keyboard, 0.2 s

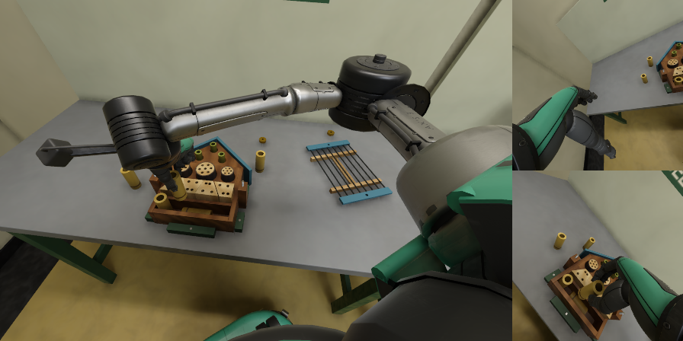R -160 340 278, 1 100 0, -24 0 97, 24, tips 15 28 125, 24 66 126, 6 67 125, -10 43 57, -21 41 52. L -465 108 90, 0 100 0, 32 0 -95, 96, tips 15 12 123, 21 -106 124, 4 -106 125, -13 -107 122, -28 -104 102. Base. Head -28 43. Camera 505, 3 74 67, 100 -4 0

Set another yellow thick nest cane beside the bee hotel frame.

R> a41 r20 w3 x15
